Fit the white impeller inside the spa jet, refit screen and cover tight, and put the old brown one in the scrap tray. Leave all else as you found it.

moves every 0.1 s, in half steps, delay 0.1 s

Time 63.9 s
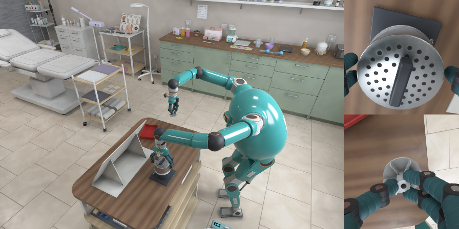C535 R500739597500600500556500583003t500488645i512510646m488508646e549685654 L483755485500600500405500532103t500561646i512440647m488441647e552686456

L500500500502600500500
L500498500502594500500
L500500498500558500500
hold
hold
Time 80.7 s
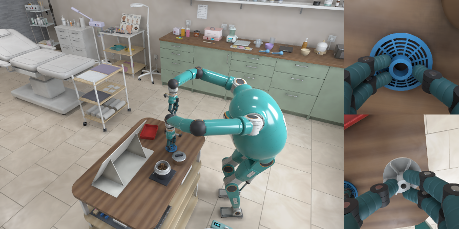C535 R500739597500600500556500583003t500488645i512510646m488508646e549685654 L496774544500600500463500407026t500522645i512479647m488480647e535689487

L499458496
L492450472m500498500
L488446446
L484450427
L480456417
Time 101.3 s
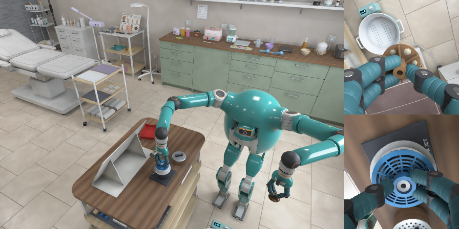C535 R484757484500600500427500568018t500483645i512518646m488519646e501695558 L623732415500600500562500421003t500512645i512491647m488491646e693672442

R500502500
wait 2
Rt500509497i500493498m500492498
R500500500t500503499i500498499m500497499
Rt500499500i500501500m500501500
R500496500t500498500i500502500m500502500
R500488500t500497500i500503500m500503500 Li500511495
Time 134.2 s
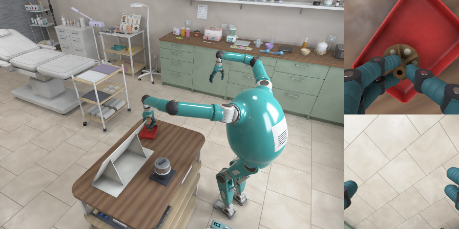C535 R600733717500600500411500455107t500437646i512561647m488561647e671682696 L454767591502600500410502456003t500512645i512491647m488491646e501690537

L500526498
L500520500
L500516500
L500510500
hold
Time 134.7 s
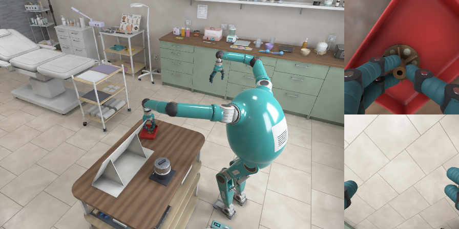C535 R600733717500600500411500455107t500437646i512561647m488561647e671682696 L454773591502600500410502456003t500512645i512491647m488491646e500693538

hold
L500506500t500491496i500508497m500506498
L500504500t500497499i500503499m500502499
Lt500501500i500499500m500499500
L500502500t500502500i500498500m500498500
L500492500t500503500i500497500m500497500
L500480500t500504500i500496500m500496500
L500464500t500512500i500485500m500486500
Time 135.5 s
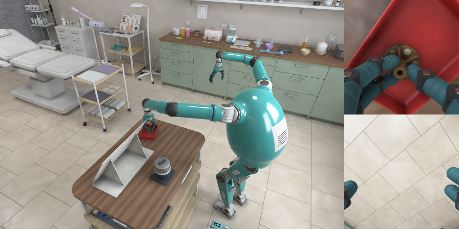C535 R600733717500600500411500455107t500437646i512561647m488561647e671682696 L454773591502600500410502456008t500514645i512489647m488489646e500693538

L502450499500502500500t500513500i500484500m500484501
L516432491500510500500
L534418485500518500500m500493500
L546414480500522502500
L548420478500522502500t500501500
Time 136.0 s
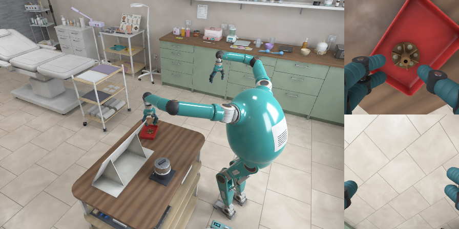C535 R600733717500600500411500455107t500437646i512561647m488561647e671682696 L457760590501600500408501461037t500528646i512473647m488474647e502685531

L543436481500518500500e514470458
L532454485500514500500e511478470
L518476492e506490485
L505492497500502498500e503494497
L500500500e499498504
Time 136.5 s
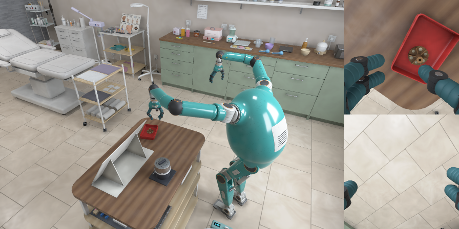C535 R600733717500600500411500455107t500437646i512561647m488561647e671682696 L468742586499600500403499477039t500529646i512472647m488472646e505678520

hold
hold
hold
hold
hold
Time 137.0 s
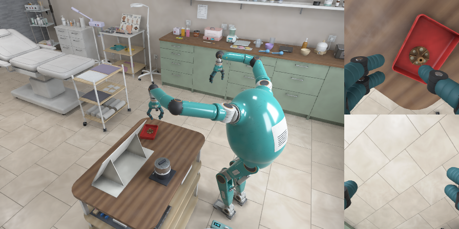C535 R600733717500600500411500455107t500437646i512561647m488561647e671682696 L468742585500600500403500477039t500529646i512472647m488472646e505678521

hold
hold
hold
hold
hold
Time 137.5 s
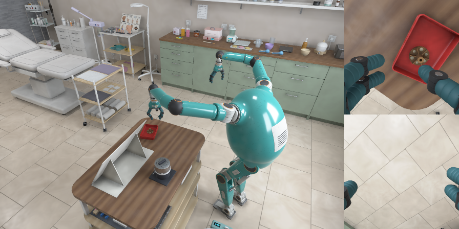C535 R600733717500600500411500455107t500437646i512561647m488561647e671682696 L468742585500600500403500477039t500529646i512472647m488472646e505678521

hold
hold
hold
hold
hold
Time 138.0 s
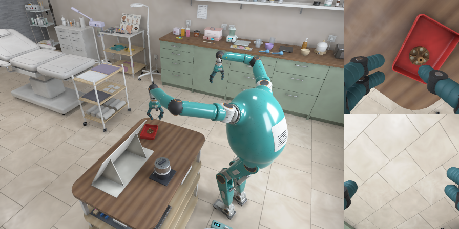C535 R600733717500600500411500455107t500437646i512561647m488561647e671682696 L468742585500600500403500477039t500529646i512472647m488472646e505678521

done
